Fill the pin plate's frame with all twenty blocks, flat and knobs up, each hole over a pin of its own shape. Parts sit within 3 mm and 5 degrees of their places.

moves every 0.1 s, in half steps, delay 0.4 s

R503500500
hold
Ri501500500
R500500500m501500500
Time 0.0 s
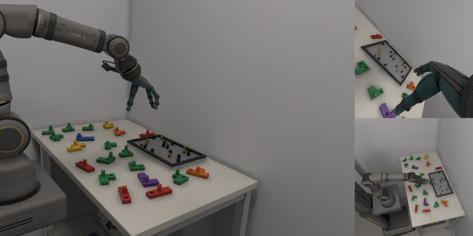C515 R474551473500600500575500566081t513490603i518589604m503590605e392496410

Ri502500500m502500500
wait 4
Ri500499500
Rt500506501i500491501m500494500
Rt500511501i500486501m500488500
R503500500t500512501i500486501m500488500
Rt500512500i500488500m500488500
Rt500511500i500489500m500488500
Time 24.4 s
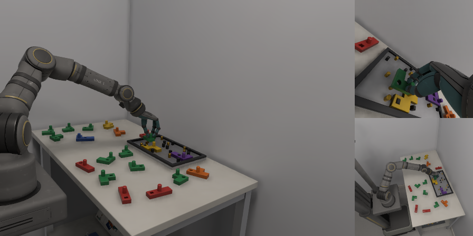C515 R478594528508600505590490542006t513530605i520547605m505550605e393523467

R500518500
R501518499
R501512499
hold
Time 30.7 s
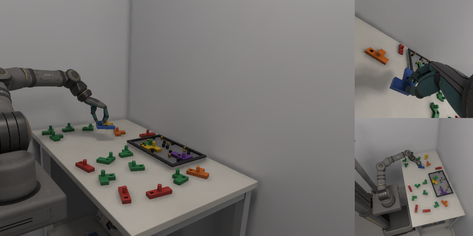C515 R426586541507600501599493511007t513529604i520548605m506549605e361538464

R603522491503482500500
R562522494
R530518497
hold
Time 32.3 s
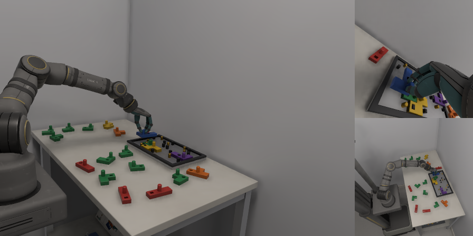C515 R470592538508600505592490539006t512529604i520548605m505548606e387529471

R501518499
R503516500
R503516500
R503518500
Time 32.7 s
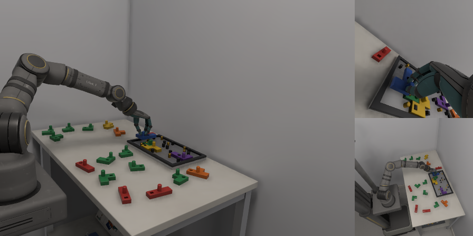C515 R469594537510599508590488543006t512529604i520548605m505548606e387528470

R501518499
R501514499
hold
hold
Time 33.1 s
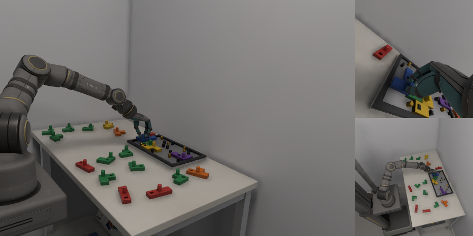C515 R469597538510599508590488543006t512529604i520548605m505548606e387529470

hold
R501498499t499503499i500499500m500498499
R501496499t500499500i500499500m500499500
Ri500501500m500501500
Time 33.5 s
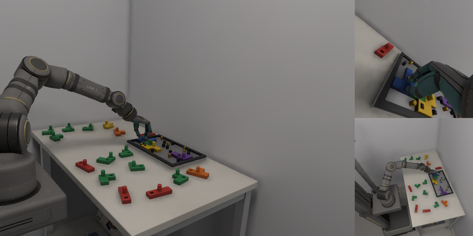C515 R469600538510599508590488543006t512529604i520548605m505548606e387530471

Rt500498500i500502500m500502500
Rt500498500i500503500m500503500
Rt500497500i500503500m500503500
Ri500503500m500503500
Rm500503500
R501488499i500502500m500502499
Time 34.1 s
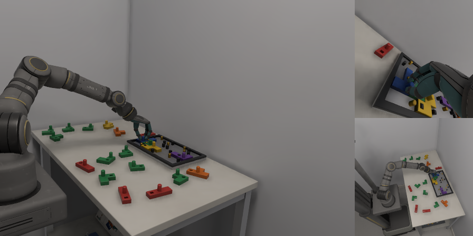C515 R469599538510599508590488543010t512527604i520550605m505550606e387530471

R501468499
R501450499e495484490
R501440499e494484489
R501448499m501500500e497486492
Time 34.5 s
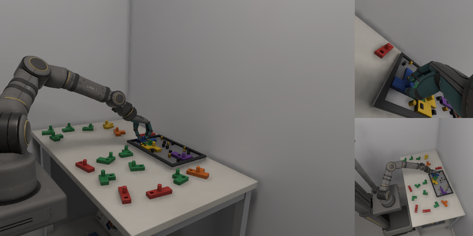C515 R469599538510599508590488543016t512525604i520553605m505554606e387530471

R501468499e498492496
hold
hold
hold
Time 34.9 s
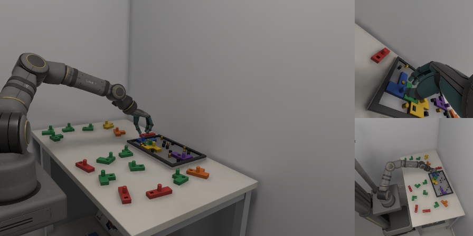C515 R469591538510599508590488543016t512525604i520554605m505554605e387528470

B500501500
B500508500
B501520499
B502535498
B503547497
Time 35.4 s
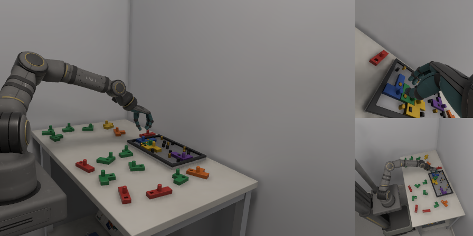C515 R469589538510599508590488543017t512525604i520554605m506554605e386526469

B503556497
B504560497
B504561497
B503557497
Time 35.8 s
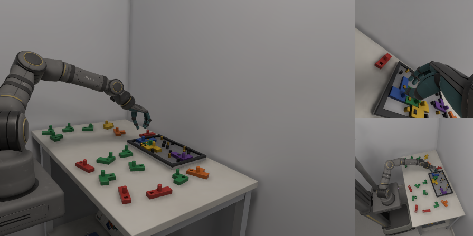C515 R464588545510599508590488542017t512525604i520554605m506554605e378526479

B502549497
B502538498
B502524499
B501510500
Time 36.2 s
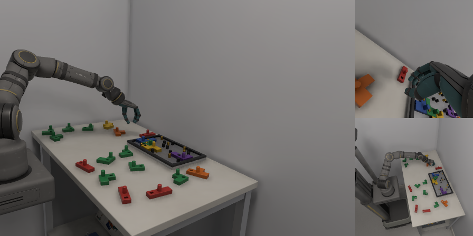C515 R451589563510599507590488542017t512525604i520554605m506554605e367526495

hold
hold
hold
Rt500499500i500501500m500501500
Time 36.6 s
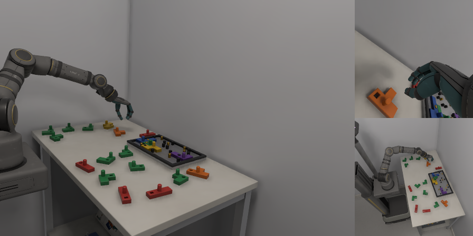C515 R442589576510599507590488541017t512525604i520554605m506554605e358526508

Rt500497500i500503500m500503500
R499500499500502500500i500503500
R479500502499516504500
R452500508496534507500
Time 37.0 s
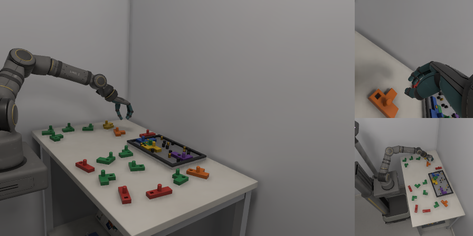C515 R442589575510599507590488541017t512525604i520554605m506554605e357526508

R409502517496562513500
R372504525495584517500
R350506529498600520500
R346512527498604520500
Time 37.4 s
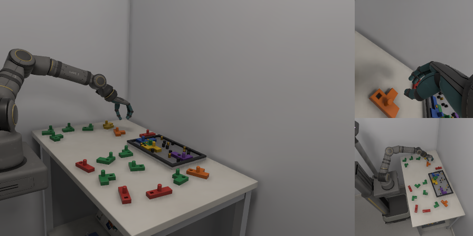C515 R441589576510599507591488539022t512522604i520556605m506557605e356527509

R365524521499594518500
R392536515499576516500
R430538506501550511500
R463534502500528508500
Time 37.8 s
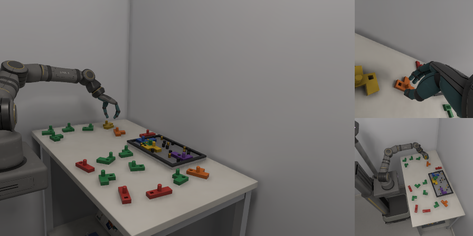C515 R418590580501600503599499490023t512522604i520557605m506557605e349542514

hold
R497510500
hold
R501500499
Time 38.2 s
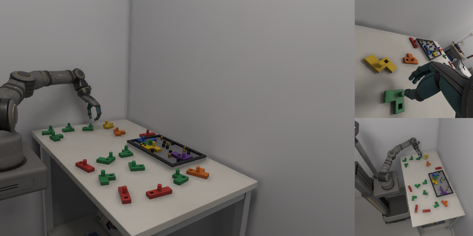C515 R401594583495600504588506452023t512522604i520557605m506557605e354548516

hold
hold
R500514497t501506500i500496500m500495500
R501530496500498500500
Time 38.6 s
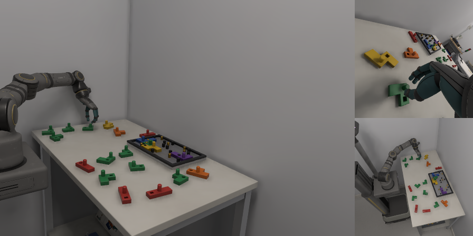C515 R399597583493600504585508448023t512522604i520557605m506557605e356549517

R501534496i500496500
R500526497t500504500i500495500m500495500
Rt500504500m500495500
R501506499t500504500i500495500m500495500
Rt500499500i500495500m499500500
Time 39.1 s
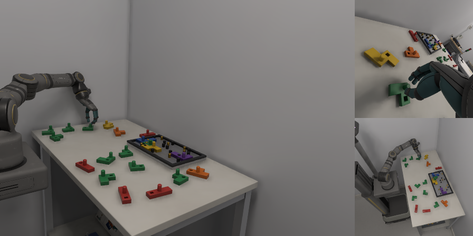C515 R399599582493600504585508448016t513526604i520554605m506554605e355550517

Rt500499500
Rt500506498i499499499m500498499
Rm500497499
hold
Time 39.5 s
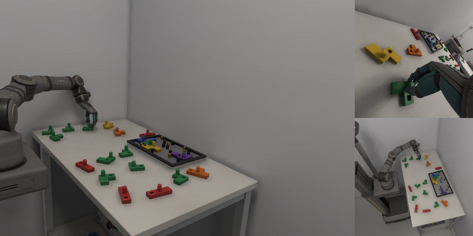C515 R399603582493600504585508448008t513529605i520550605m506550605e354551517

R501498499
R501480499
R501446499
R506420497500498500500
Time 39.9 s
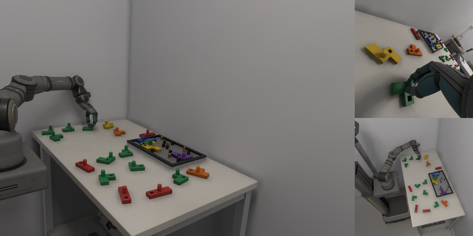C515 R399603582493600504585508448007t513529604i520548605m505549605e354551517

R512412492500494500500
R535428483500478500500e479462484
R568450464500456500500e455456478
R604470445501432499500e446440467
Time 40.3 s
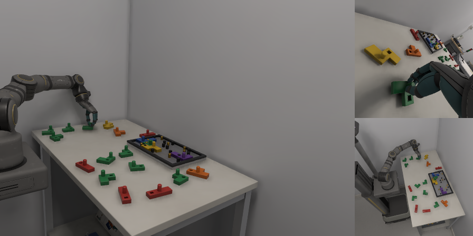C515 R399600582493600504585508448007t513530604i520549605m505550605e354550517

R628484430500416497500e461428462
R641494422498408496500i500498500m500496499
R643500419500404494500t500506498m500496498
R645502421501404496500
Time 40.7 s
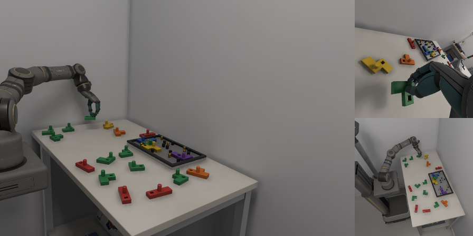C515 R406587579492600503592509463007t513530604i520549605m505550605e349540513

R642504421501406496500i500498499m500496498
R639502424503408497500
R635498428503410497500
R634494430504412496500e655468433
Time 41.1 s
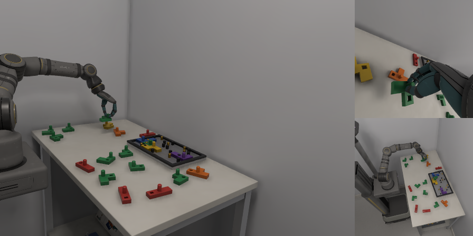C515 R430586567492600499598508516007t513530604i520549605m505549605e353524506

R637490430506412497500e652500443
R637492430506410497500e649534454
R638496428506410500500
R624506434506418500500
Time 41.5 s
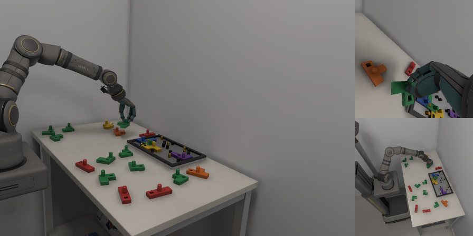C515 R453587554494600495576507564006t513530604i520548605m506549605e379512496

R602518444506434500500
R570526458506454500500
R540526474503474500500
R518518489
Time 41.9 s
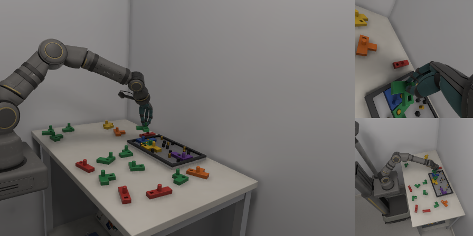C515 R473586544498600494540506592006t513530604i520548605m506549605e398517491

R507510495500496500500
Rt501504500i499499500
hold
Rt501504499
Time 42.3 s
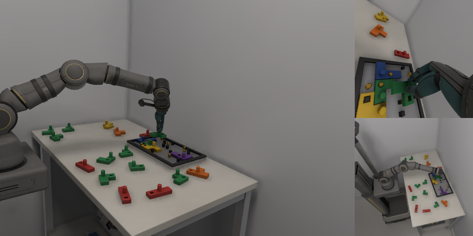C515 R487590536499600496509504600006t513530604i520548605m506549605e415532486

hold
R500498500
hold
R499498501
